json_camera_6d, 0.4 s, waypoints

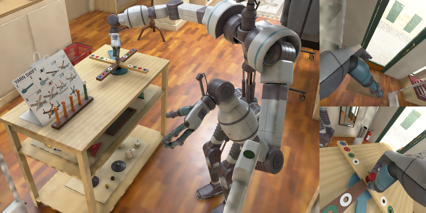R -300 -347 2228, -2 82 57, 4 57 -82, 19, tips 22 31 153, 23 86 154, 9 56 79. L 32 83 1210, -82 37 43, 8 -68 73, 119, tips 21 14 152, 30 -130 154, 6 -130 154. Base. Camera 1182, 1 -80 -61
{"right": {"position": [-0.300, -0.347, 2.228], "rotation": [0.999, -0.003, 0.045, 0.039, 0.567, -0.822], "gripper": 0.019, "thumb": [0.022, 0.031, 0.153], "index": [0.023, 0.086, 0.154], "middle": [0.009, 0.056, 0.079]}, "left": {"position": [0.032, 0.083, 1.210], "rotation": [-0.564, -0.635, -0.529, 0.077, -0.678, 0.731], "gripper": 0.119, "thumb": [0.021, 0.014, 0.152], "index": [0.030, -0.130, 0.154], "middle": [0.006, -0.130, 0.154]}, "base": [0.000, 0.000, 0.000]}

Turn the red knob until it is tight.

{"right": {"position": [-0.301, -0.346, 2.227], "rotation": [0.753, -0.392, 0.529, 0.658, 0.431, -0.617], "gripper": 0.025, "thumb": [0.022, 0.027, 0.153], "index": [0.022, 0.088, 0.154], "middle": [0.009, 0.055, 0.085]}, "left": {"position": [0.032, 0.083, 1.210], "rotation": [-0.567, -0.635, -0.525, 0.087, -0.680, 0.728], "gripper": 0.119, "thumb": [0.021, 0.013, 0.152], "index": [0.030, -0.130, 0.154], "middle": [0.006, -0.130, 0.154]}, "base": [0.000, 0.000, 0.000]}
